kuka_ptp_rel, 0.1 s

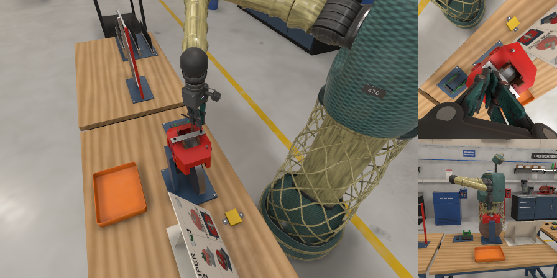R joints 130 79 40 126 90 77 -55, 548 -432 372, 0 0 -100, 99 15 0, 4. Torso joints 802. Base. Camera 986 34 944, -51 -47 -72, -68 73 1

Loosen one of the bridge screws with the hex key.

PTP_REL {A1 0.24, A2 0.22, A3 -0.24, A4 0.50, A5 -0.42, A6 0.17, A7 11.14}
GRIP(0.0)
